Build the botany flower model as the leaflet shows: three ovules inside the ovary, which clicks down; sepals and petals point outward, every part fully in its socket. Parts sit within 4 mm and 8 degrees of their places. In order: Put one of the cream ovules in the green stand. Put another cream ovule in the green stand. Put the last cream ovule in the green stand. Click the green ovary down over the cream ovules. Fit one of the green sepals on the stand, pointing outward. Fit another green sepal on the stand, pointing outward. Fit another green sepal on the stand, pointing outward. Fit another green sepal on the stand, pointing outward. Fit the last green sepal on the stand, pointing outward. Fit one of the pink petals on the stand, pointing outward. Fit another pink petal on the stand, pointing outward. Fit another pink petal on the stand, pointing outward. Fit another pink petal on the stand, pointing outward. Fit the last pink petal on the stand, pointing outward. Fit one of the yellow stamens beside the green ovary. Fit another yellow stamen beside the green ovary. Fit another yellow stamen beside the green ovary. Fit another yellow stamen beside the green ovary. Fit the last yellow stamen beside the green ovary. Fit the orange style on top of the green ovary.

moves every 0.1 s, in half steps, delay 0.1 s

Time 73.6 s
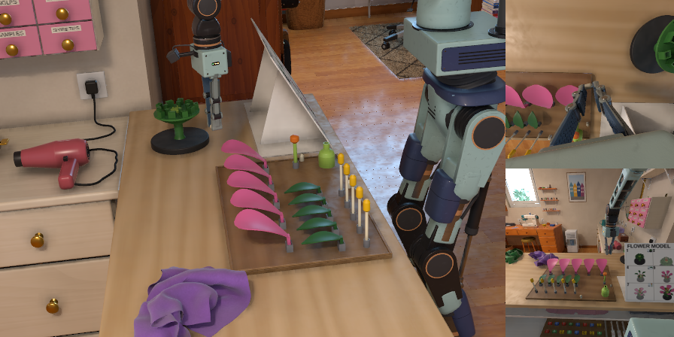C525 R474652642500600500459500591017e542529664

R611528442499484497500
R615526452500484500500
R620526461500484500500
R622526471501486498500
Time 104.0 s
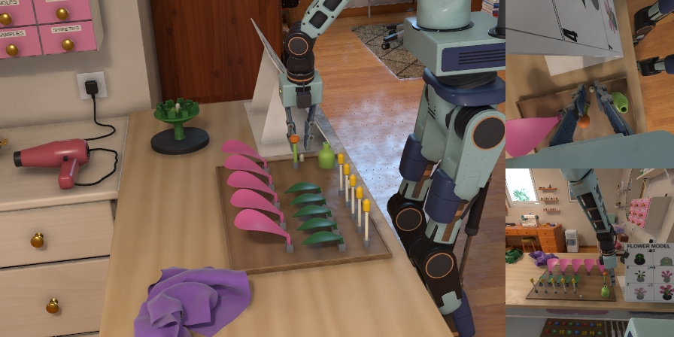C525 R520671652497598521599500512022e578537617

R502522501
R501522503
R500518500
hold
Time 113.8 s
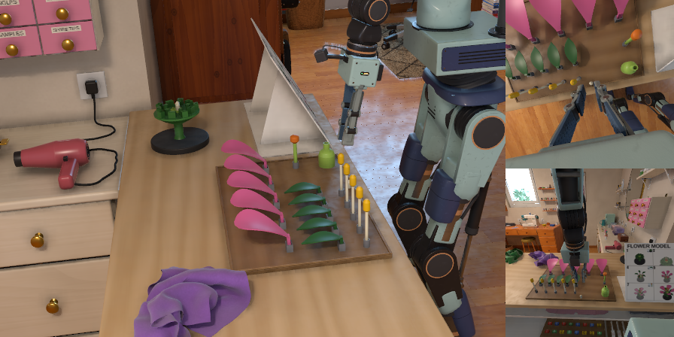C525 R544650611482598499486499599022e601507632

hold
hold
R500516500e492510492
R498536499e479520484
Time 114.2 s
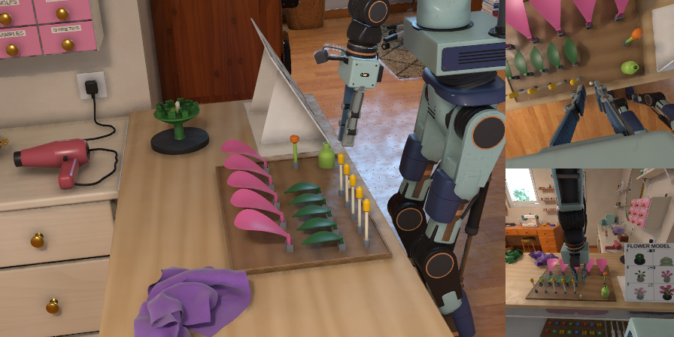C525 R544650611483598498486499599022e600508632

R496552498e466528478
R498558499498500499500e460532478
R500556500
R500550500
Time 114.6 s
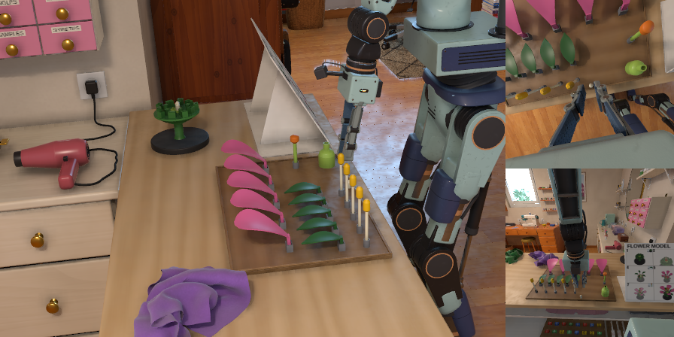C525 R543660610483599498486499599022e594514627

R498538499
R500526500
R500514500
R500508500
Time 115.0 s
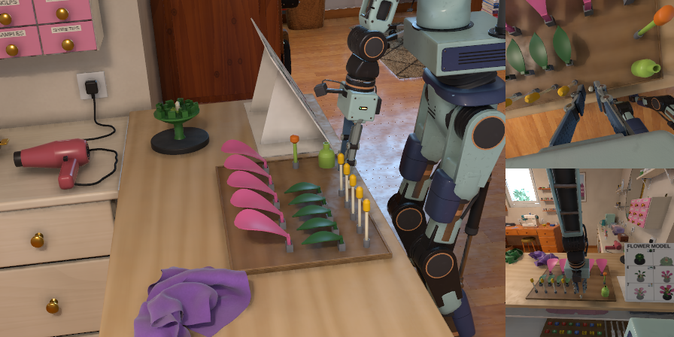C525 R543669610483598498486500599022e587519625

R500506500
R500504500
hold
hold
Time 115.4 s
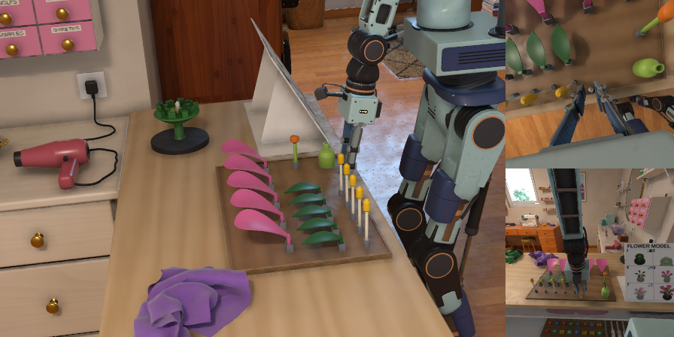C525 R543671610483599498486500599022e586520624

R501512498
R501522498
R500524500
R499518502
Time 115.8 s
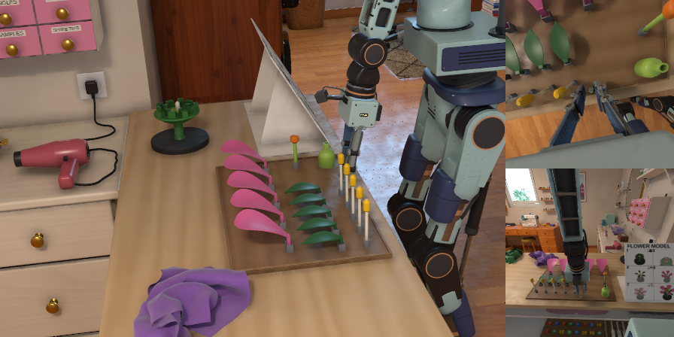C525 R543673610483599498486500599022e585522624

R500510500
R500504500
R500502500
hold
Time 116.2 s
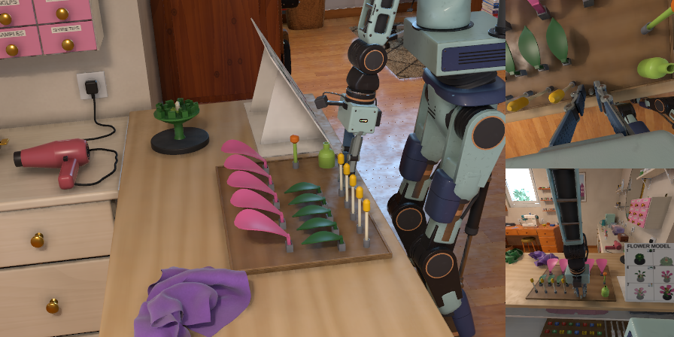C525 R543676610483598498486500599022e582524623

R500500500500500500486
hold
hold
hold
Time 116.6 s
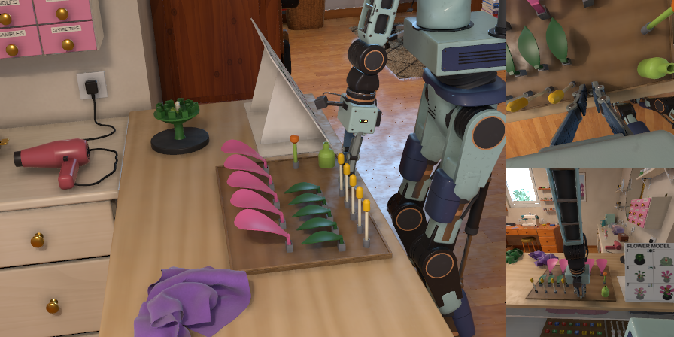C525 R543676610483598498486500599012e582524623

hold
hold
R500500500500500500496
hold
hold
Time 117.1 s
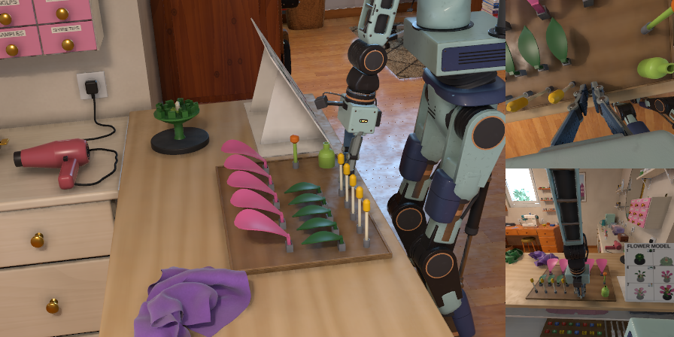C525 R543676610483598498486500599011e582524623

hold
hold
R500476500
R500446500
R500414500
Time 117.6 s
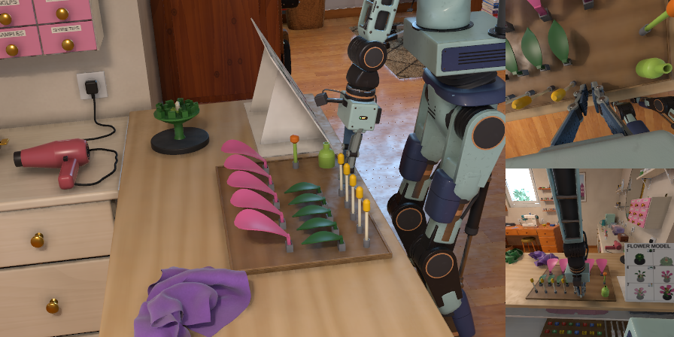C525 R543672610483598498486500599011e584522624

R497394501
R480390506
R456398516
R420430528
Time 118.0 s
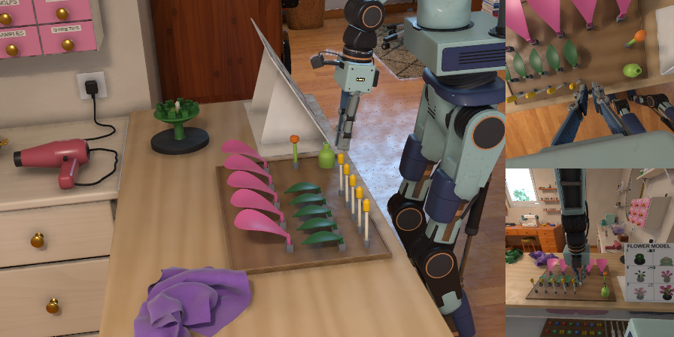C525 R541650611483598497486500599011e596509631

R393464538502498501500
R380486548
R382492555e426518513
R385494558
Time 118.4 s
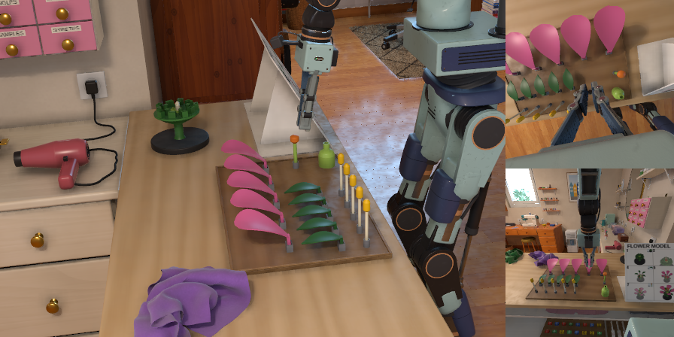C525 R518643620483599498485499599011e588507637

R387496562
R389496569500498500500
R393496573
R394496576
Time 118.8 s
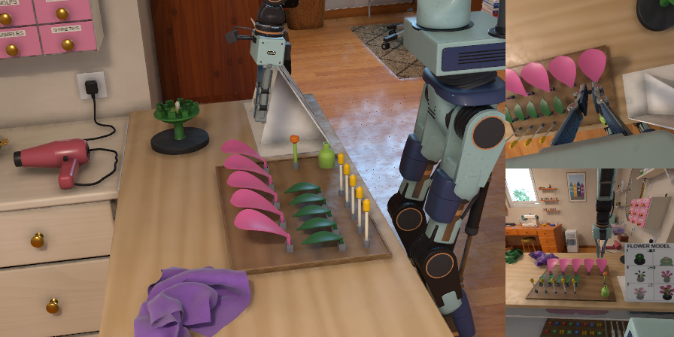C525 R494642634484599498484500599011e572512642

R400496578
R404496584501498503500
R404494589e440534541
R408496589e441538544
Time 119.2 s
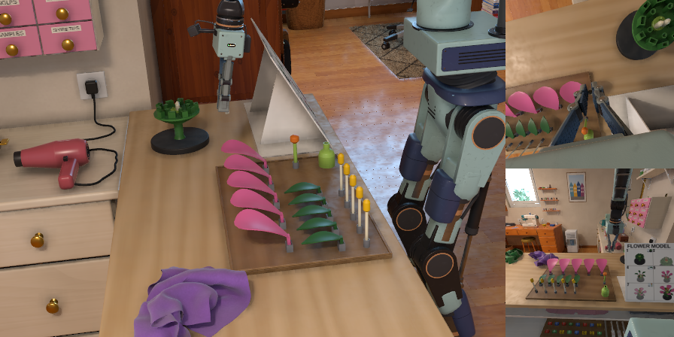C525 R472641652484599498483499599011e556519651

R411496592499500502500e441540550
R416496596499498502500e443542556
R418496597e445548559
R424500593
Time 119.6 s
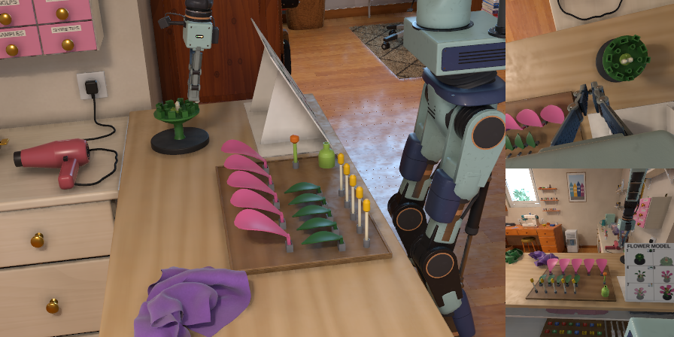C525 R454640673484599497482500598011e543528662

R433506588
R445512576
R458516560
R473522541
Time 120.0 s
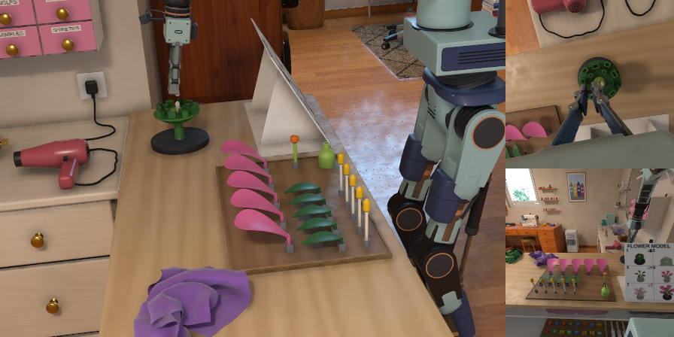C525 R439642692484599497482500598011e531543677

R483524523
R491520509
R499512502
R501508498
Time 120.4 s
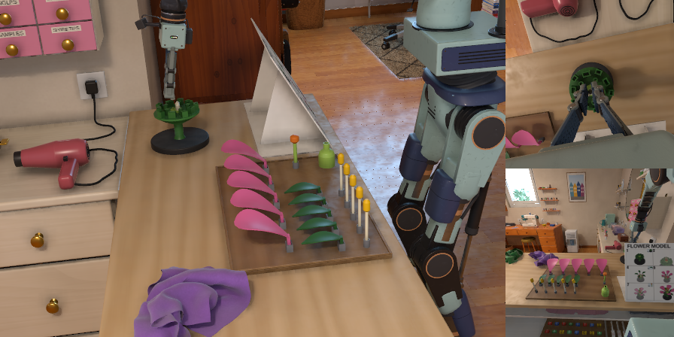C525 R437647695484599497482500598011e530547680

R501506498
R500506500
R500504500
hold
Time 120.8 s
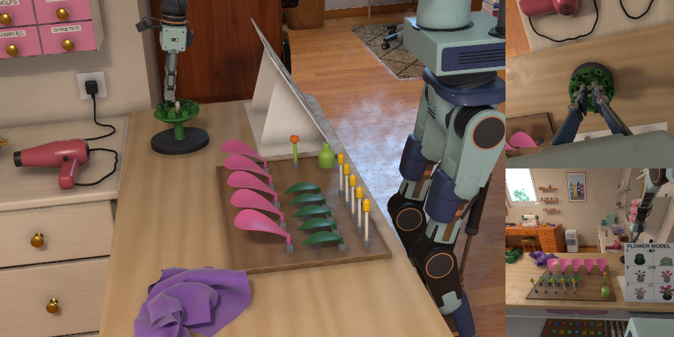C525 R437648695483599497482500598011e529547679

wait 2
R499502497
R497504497
R497508497
R499510497
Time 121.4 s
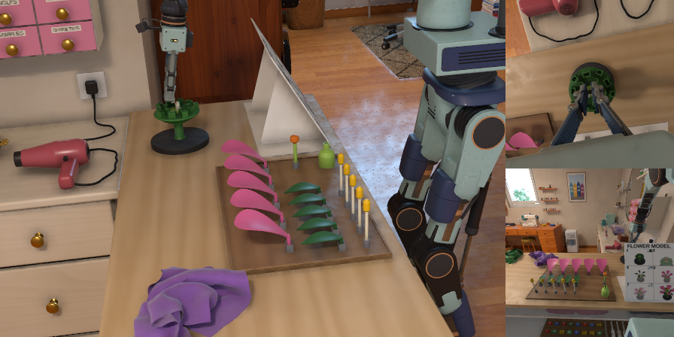C525 R437648695483599497482500598011e529548679

R500510500
R500510500
R500512500
R500512500
